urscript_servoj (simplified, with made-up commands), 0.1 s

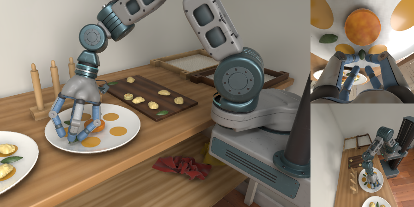R joints -70 43 29 105 -32 37 -104, 405 473 36, -13 41 -90, -87 40 31, 30, tips 0 -25 157, 25 0 158, 0 24 157, -24 0 157. Torso joints 572. Base. Camera -176 720 435, 64 -62 -45, -68 -73 4
servoj([-1.2197, 0.7493, 0.5052, 1.8288, -0.5662, 0.6462, -1.8067])
rq_move(208)
set_thumb([0.000, -0.025, 0.157])
set_index([0.025, 0.000, 0.158])
set_middle([0.000, 0.024, 0.157])
set_ring([-0.024, 0.000, 0.157])
set_torso([0.572])
set_base([0.000, 0.000, 0.0000])

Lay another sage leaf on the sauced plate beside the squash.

servoj([-1.2182, 0.7493, 0.4980, 1.8287, -0.5697, 0.6527, -1.8023])
rq_move(207)
set_thumb([0.000, -0.025, 0.158])
